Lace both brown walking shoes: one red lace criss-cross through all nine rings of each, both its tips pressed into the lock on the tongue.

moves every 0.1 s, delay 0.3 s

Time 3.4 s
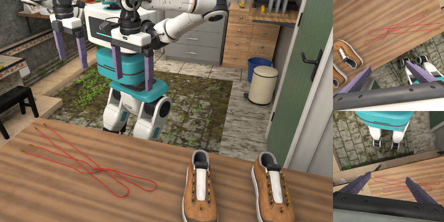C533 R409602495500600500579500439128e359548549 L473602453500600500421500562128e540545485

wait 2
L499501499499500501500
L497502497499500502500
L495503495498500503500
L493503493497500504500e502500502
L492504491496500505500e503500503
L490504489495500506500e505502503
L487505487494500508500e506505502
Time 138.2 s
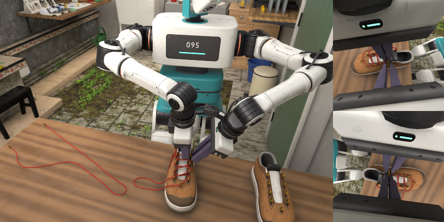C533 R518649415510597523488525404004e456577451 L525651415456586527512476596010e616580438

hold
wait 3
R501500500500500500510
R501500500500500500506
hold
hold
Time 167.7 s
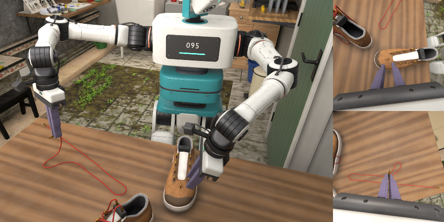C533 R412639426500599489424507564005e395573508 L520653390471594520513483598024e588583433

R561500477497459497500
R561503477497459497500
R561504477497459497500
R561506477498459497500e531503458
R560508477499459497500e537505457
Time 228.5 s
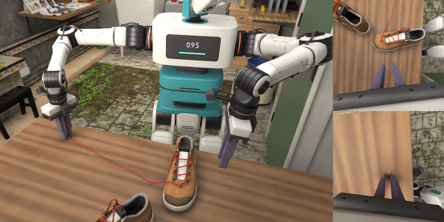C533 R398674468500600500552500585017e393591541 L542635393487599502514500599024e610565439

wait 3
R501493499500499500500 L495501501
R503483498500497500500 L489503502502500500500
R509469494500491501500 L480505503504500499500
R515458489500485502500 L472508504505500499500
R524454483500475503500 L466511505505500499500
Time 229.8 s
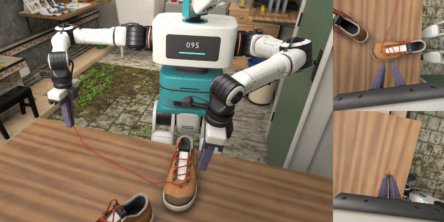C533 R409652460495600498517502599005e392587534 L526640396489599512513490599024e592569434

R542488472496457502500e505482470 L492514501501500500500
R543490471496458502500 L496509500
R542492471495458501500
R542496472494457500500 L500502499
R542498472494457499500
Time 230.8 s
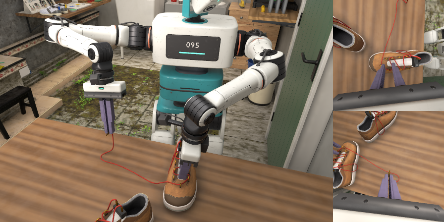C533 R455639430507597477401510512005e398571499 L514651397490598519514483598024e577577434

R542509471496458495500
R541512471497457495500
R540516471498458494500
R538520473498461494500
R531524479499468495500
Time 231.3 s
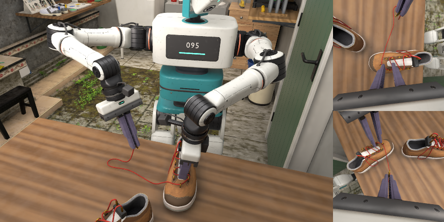C533 R478642415530594485424514436005e408573480 L514651397490598518513483598024e577578434

R523525484499476497500
R514521490499486498500
R506514495499493499500
R501507498
hold
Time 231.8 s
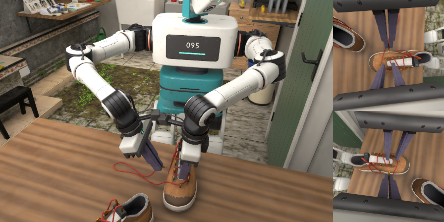C533 R497652402541591509481518404005e429585460 L514651397490598518513483598024e577578434

hold
hold
hold
hold
hold
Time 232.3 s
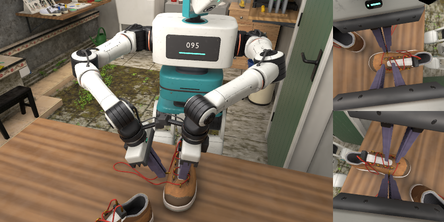C533 R499656401541590510487517402005e432588458 L514651397490598519513483598024e577578434

R501502499 L499501500500500499486
R502504498500499500500 L498501500
R504506497 L497502499500500499500
R504507497499499499500 L497502499
R503506498 L497502500500500499500
R502503499 L498502500
R504500499 L498504500
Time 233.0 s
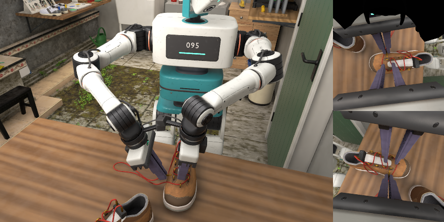C533 R500658400541590511488517402005e434589457 L513652397491598519513483598014e575578434

R506499498 L499507500
R508497498 L498509501
R508497499 L498509501
R506497499 L498507501
R504498499 L498505500
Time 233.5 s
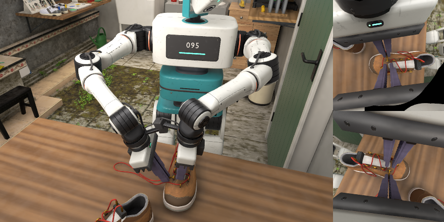C533 R502659399542590510488517402005e435590457 L512654397492598519513482598010e573579434

hold
hold
L501500500500500500490
hold
hold
hold
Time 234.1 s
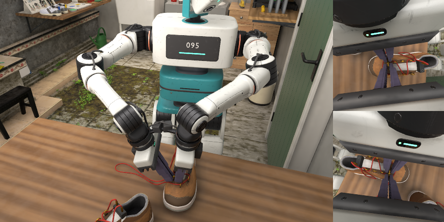C533 R505658399542590510488517402005e437589456 L511657397492598519513482598010e572581434

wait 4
R500501500500500500505
hold
hold
R500500500
hold
hold
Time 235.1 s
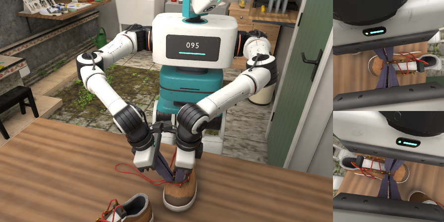C533 R505658399542590510488516402005e437589456 L512657397492598519513482598004e573581434

R500498500500500499500 L501499500
R499495499500500497500 L502499500499500498500
R499493499500501495500 L504498499499501496500
R500491498499501493500 L505496499499501495500
R503488497499501492500 L506495498499501494500
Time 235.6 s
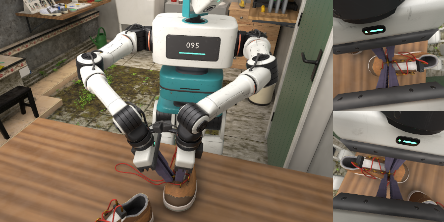C533 R504658399543590510488517402010e437589456 L512657397492598519513483598004e573581434

R508486497499502491500 L506495498499501493500
R510489497499503490500 L507495498
R511494497499503490500 L508495498500500501500
R511499497499502493500 L509495498501499506500
R511502499 L508494498502498510500
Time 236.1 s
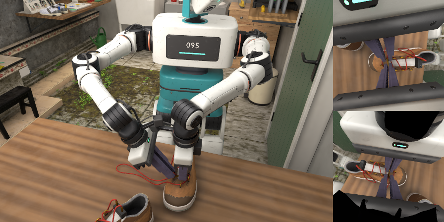C533 R506652397556583507488517402010e433591458 L515654397503599517513483598004e568579436

R509505500500500499500 L506495498502498509500
R505506500 L503497499
R502506501 L500499500501500501500
R500504501
R500502500
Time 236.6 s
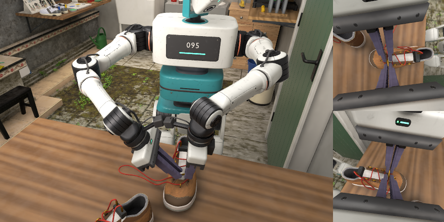C533 R512652397563578506487517402010e433594458 L519652395491598518513483598004e579578434

R500501500
hold
R500500500500500500490
hold
hold
hold
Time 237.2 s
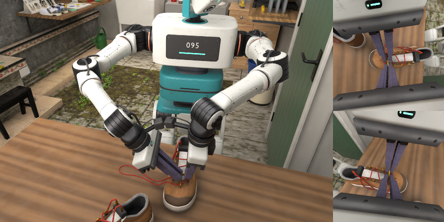C533 R512654397563578506487517402010e433595458 L519652396491598519513482598004e580578434

hold
hold
L500500500500500500510
L500500500500500500506
hold
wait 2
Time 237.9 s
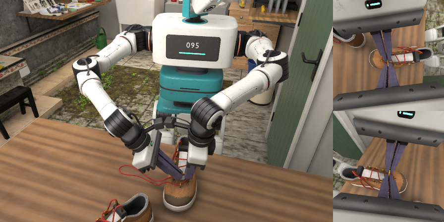C533 R512654397563578506487517402004e433595458 L519652396491598519513482598004e580578434

hold
R500499500
R500495500 L502495500
R500490500 L504490500
R500488502501499504500 L506487501501499503500
R500488504502498508500e510481493 L507489503502499505514
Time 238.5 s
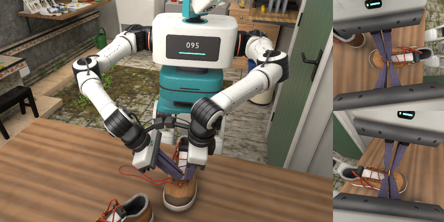C533 R512653397563578506487517402004e433595458 L519651396491598519513482598010e580578434

R501491505504497512500 L509493503502499507500
R500494506504497515500 L508498505503498509500
R499498507504496517500 L508501506504498510500
R499499506504496517500 L507502506503498511500
R500502506504497517500 L506504506503498510500
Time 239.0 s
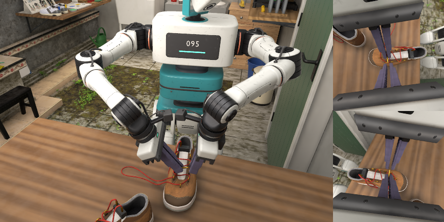C533 R512648399552585511488520403004e437588456 L522646397482596521513481597010e588575433

R500505506504497516500 L504506506504498510500
R499507506504497515500 L503507506504498509500
R500507505503497513500 L503506505503498508500
R500505504502498509500 L502504503502499506500
R500503502501499506500 L501503502501499503500
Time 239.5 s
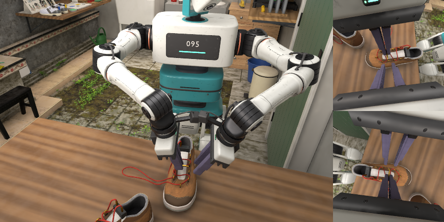C533 R512649402522595520488523403004e453580451 L526648400464589526513477597024e603580434

R500501501
L500500500500500501500
L500500500
L500500500500500500500
hold
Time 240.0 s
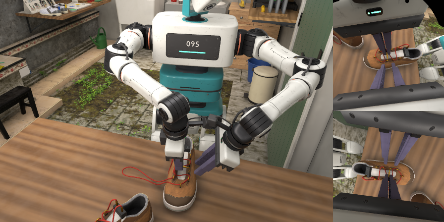C533 R512651404510597523487524404004e462580449 L526650401457586527513476596024e609584435

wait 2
R500501500500499504500 L499501501500499504486
R499501499500498508500 L497502501501498508500
R500500499499497512500 L497503501502497511500
R500501499499497513500 L497503501502497512500
R499502500499497513500 L497503501502496513500
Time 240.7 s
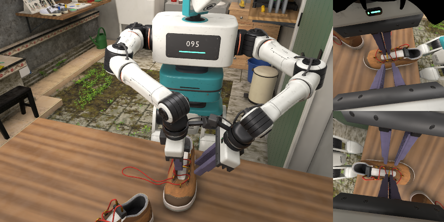C533 R512651404508597523487524404004e463580449 L526650402454585527513476596024e610584436

R499501500499497513500 L496503501502496512500
R500500499499498510500 L497502501501497510500
R501501500499498506500 L498502501500499506500
R502503500500500499500 L499504501500501499500
R504505500501501493500 L499505500499502493500
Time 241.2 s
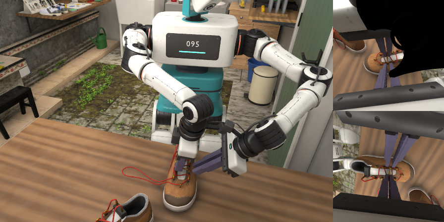C533 R511651403484596521487519403004e478579450 L524652402436572526512476596010e618593439

R505506500502502488500 L498506500499503489500
R507505500502503486500 L499506501498503487500
R507504500501504486500 L500505500498503487500
R507504500500503487500 L500504500498503488500
R505503500500502490500 L499503500499502491500
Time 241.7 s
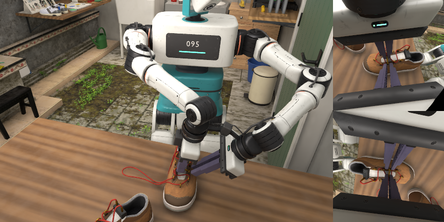C533 R513653403489597522488521403004e478581450 L523654403439575527513476596010e616592438

R503502500501501494500 L500502500499501494500
R502501500500501497500
L500501500500501499500
R499500500500500500500
hold
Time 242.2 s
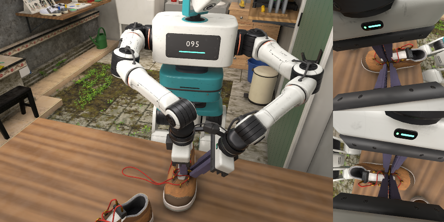C533 R516655403509597524488525404004e468583449 L523656403455585527512476596010e608587435

hold
L500500500500499500490
R500500500
hold
hold
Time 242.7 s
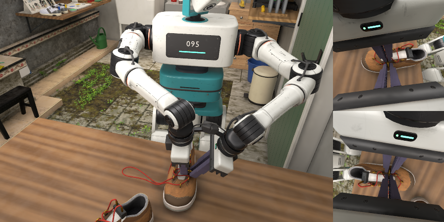C533 R516655403510597523488525404004e467583449 L523656403456586527513476596010e607587435

hold
hold
R500500500500500500510
R500500500500500500506
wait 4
R500499500 L501500500
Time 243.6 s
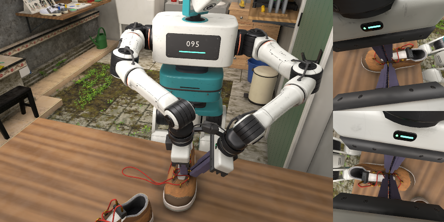C533 R516655403510597523488525404004e467583449 L523656403456586527512476596004e607587435

R499496499 L502500500
R499492498 L504501500
R500490498 L507501500
R504490497 L508501499
R509490496500500499500 L508501499
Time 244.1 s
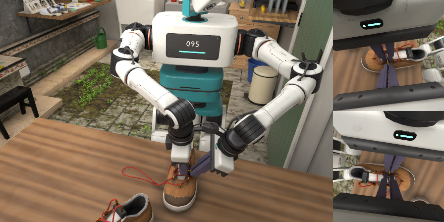C533 R516654403510597523488525404010e467582449 L523656403456586527512476596004e607587435

R513494497500501498500 L508501499
R514499498499501498500 L509500499
R514504499 L510498498
R511506500500500499500 L509494497
R507507500 L506494497
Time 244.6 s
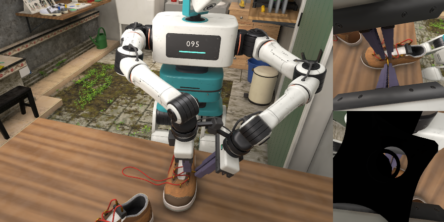C533 R519649401512597523488525404010e471581449 L527657402456586527512476596004e610587436

R504507501
R502507501
R500505501 L500499500
hold
L500500500
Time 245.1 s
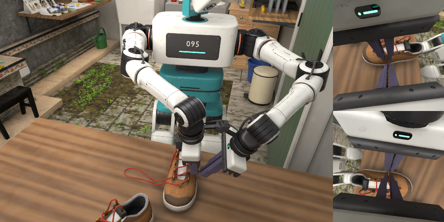C533 R524652401513596523488525404010e475583449 L531655401456586527512476596004e612586436

hold
R500500500500500500490
hold
hold
hold
hold
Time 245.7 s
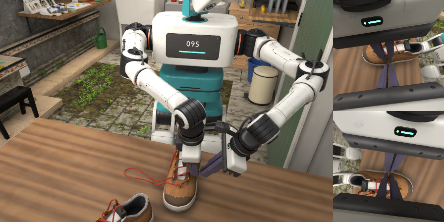C533 R524654402513596523488525404010e474583449 L531655401456586527512476596004e612586436

hold
L500500500500500500510
L500500500500500500506
hold
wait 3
R500498500 L501497500
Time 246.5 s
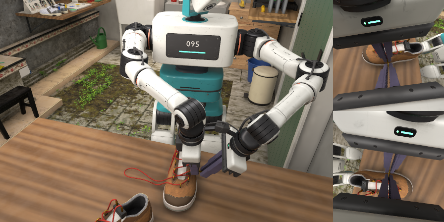C533 R524654402513596523488524404004e474583449 L531655401456586527512476596014e612586436

R500493500 L503492499
R497489501500501499500 L502487500499500499500
R493487503500501497500 L499485502499501497500
R487489505499501494500 L495487504499502493515
R482493507499502492500 L490490506499502491500
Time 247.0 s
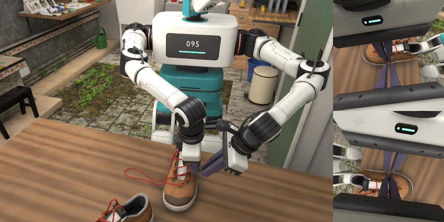C533 R524652402514596523488524404004e474583449 L532653401456586527512476596010e613585437

R478496509499503490500 L487493507499503490500
R478497510500503490500 L487494507499503489500
R478498510500502490500 L487495507499503489500
R478500509499502490500 L486497507499503489500
R478502508499502490500 L485497507499503490500
